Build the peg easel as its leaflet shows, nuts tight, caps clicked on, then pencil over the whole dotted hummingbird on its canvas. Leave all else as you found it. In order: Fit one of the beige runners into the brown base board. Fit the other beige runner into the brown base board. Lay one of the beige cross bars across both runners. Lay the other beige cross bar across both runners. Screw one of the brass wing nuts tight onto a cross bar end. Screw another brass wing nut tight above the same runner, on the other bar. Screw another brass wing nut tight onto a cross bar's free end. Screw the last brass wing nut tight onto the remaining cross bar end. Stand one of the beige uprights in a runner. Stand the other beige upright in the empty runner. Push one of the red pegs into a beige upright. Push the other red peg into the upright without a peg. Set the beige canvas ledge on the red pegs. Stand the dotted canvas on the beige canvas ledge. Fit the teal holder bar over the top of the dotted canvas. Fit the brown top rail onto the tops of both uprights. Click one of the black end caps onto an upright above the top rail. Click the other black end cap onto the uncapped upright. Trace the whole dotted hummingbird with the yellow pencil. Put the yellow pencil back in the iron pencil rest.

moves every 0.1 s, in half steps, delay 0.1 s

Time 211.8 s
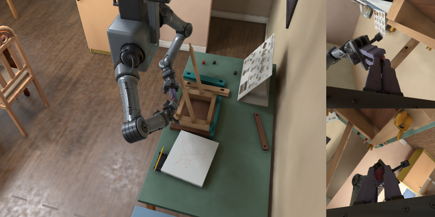C550 R516830551526538588430571490017e468753438 L515829554514500401596525513007e537789678

hold
hold
hold
L499502509
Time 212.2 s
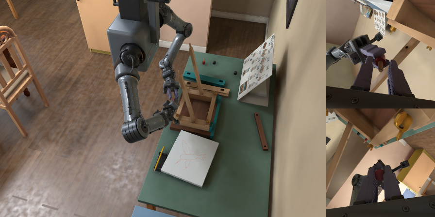C550 R516830551526539588430571490017e468753438 L515829554514500401596525513030e537789678

L498502521
R502498493 L500500542504500501500
R505496482500498500500 L506498561510500499500
R511492459501494502500 L521496577518500497500
